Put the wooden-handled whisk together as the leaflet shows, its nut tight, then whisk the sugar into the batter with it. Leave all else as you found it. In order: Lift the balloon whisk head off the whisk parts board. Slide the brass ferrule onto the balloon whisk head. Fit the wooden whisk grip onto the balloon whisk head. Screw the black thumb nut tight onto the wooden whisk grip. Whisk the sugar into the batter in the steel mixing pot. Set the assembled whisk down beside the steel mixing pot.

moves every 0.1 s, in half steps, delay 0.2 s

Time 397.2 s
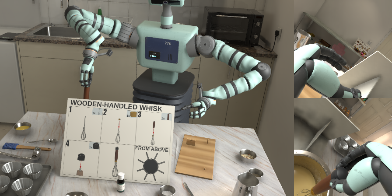C525 R444632562500600501468500405018t513522604i518553605m504554605e413572647 L553648537410505458458505591050t513492604i518429605m504429605e645619594

R546524487
R546530487
R544536487
R542542485
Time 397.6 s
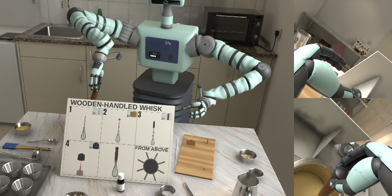C525 R455635559500600500468500405018t513522604i518553605m504554604e418573639 L553648537410505458458505591050t513492604i518429605m504429605e645619594

R540540487
R538534491
R534532493
R528534495
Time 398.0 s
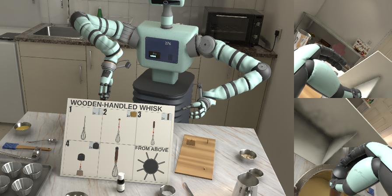C525 R465643555500600501468501405019t513522604i518553605m504554604e424577630 L552648536410505458458505591050t513492604i518429605m504429605e645620594

R522532495
R518530495
R516528496
R514526498
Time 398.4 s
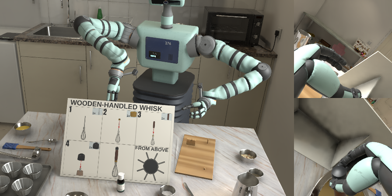C525 R473651553500600501469501405019t513522604i518553605m504554604e429581624 L553648537410505458458505591050t513492604i518429605m504429605e645619594

R512524500
R508520500
R504516500t499513496m500495499
R502514500
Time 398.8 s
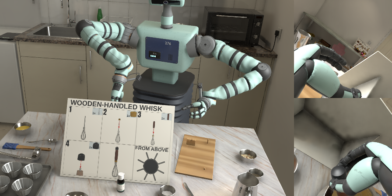C525 R477656551500600501469500405019t513522604i518553605m504554604e432584620 L553648537410505458458505591050t513492604i518429605m504429605e645619594

R500508502
hold
hold
hold
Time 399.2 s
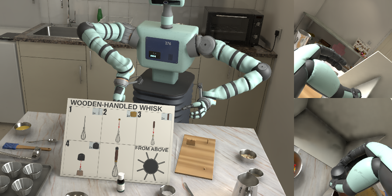C525 R479659551500600501469501405019t513522604i518553605m503554604e433586618 L553648537410505458458505591050t513492604i518429605m504429605e645619594

Rt499510498i500495499m500496500
Rt500503500i500498500m500499500
Rt500499500i500501500m500501500
Rt500499500
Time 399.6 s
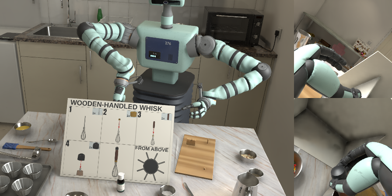C525 R479659551500600501469500405019t513522604i518553605m503554604e433586618 L553648537410505458458505591050t513492604i518429605m504429605e645619594

Rt500498500i500502500m500502500
Rt500498500i500502500m500502500
Rt499494500i500508500m500506500
Rt499489500i500514499m500511500
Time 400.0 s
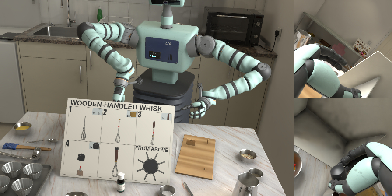C525 R478660551500600501468501405023t513520604i518555606m503556605e433586619 L553648537410505458458505591050t513492604i518429605m504429605e645619594

Rt499492500i500511499
Rt500495500m500507500
Ri500502500
hold
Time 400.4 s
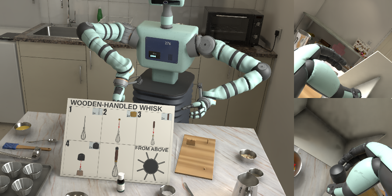C525 R478660551500600501468501405042t512512604i518567605m503565605e433586619 L553648537410505458458505591050t513492604i518429605m504429605e645619594

hold
R498490502
R498478504
R500462504
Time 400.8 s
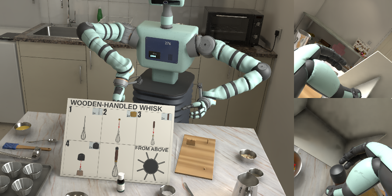C525 R478660551500600501468501405046t513510604i518569605m503568605e433586619 L553648537410505458458505591050t513492604i518429605m504429605e645619594

R500446506
R496438516
R489432524
R485426536
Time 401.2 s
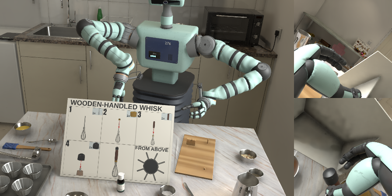C525 R478652551500600500468500405046t513510604i518569605m503568605e432582620 L553648537410505458458505591050t513492604i518429605m504429605e645619594

R483424545
R483426547
R485434544
R489452532
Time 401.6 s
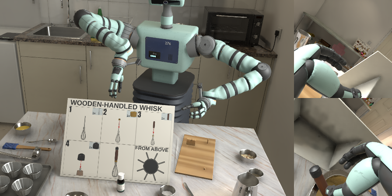C525 R475637558500600500468500405046t513510604i518569605m503568605e428572628 L553648537410505458458505591050t513492604i518429605m504429605e645619594

R493470520
R496486510
hold
hold
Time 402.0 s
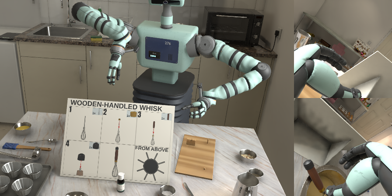C525 R473626565500600500468500405046t513510604i518569605m503568605e425566635 L553648537410505458458505591050t513492604i518429605m504429605e645619594

hold
hold
hold
hold
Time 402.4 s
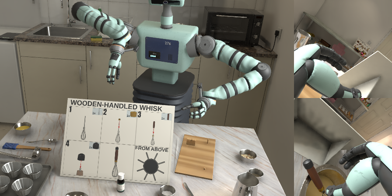C525 R473626565500600501468501405046t513510604i518569605m503568605e425565636 L553648537410505458458505591050t513492604i518429605m504429605e645619594

hold
hold
hold
hold
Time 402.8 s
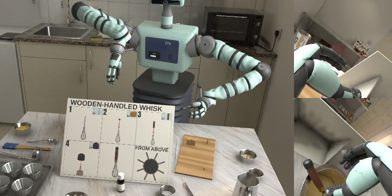C525 R473626565500600501468501405046t513510604i518569605m503568605e425565636 L553648537410505458458505591050t513492604i518429605m504429605e645619594

hold
hold
hold
hold
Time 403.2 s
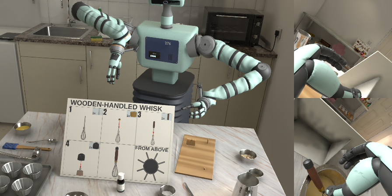C525 R473626565500600501468501405046t513510604i518569605m503568605e425565636 L553648537410505458458505591050t513492604i518429605m504429605e645619594

hold
hold
hold
hold
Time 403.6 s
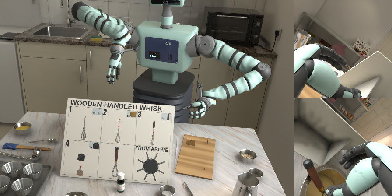C525 R473626565500600501468501405046t513510604i518569605m503568605e425565636 L553648537410505458458505591050t513492604i518429605m504429605e645619594

done
